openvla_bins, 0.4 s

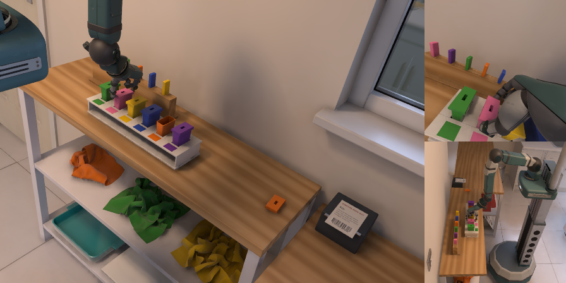R -273 -155 1236, -36 59 73, 73 -31 61, 36, tips 15 11 124, 15 79 126, 7 45 63. Camera 737, 15 -80 -58

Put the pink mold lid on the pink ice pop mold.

128 128 128 128 128 128 118 127 117 128 127 139 129 128 128 128
